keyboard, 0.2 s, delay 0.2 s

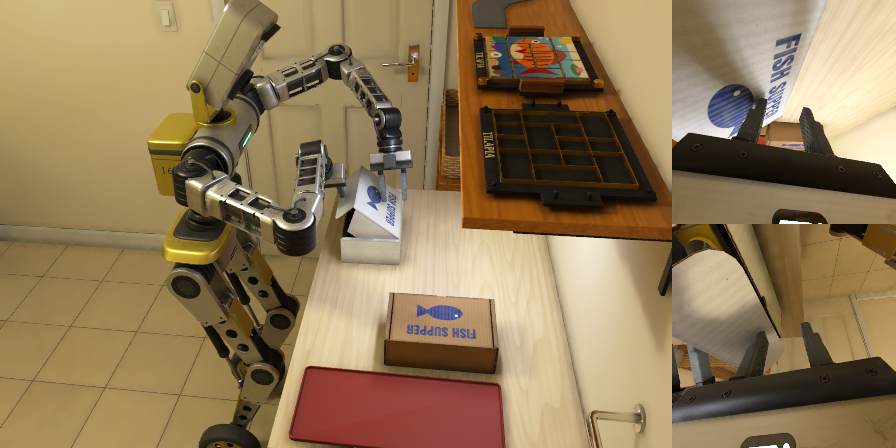R -44 912 1442, 18 86 48, -98 14 13, 44. L 125 921 1431, 6 86 -51, 98 -14 -12, 44. Base. Camera 1060, -2 57 82, 100 4 0

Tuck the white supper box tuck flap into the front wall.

R> d9 f12 s1 L> a2 f4
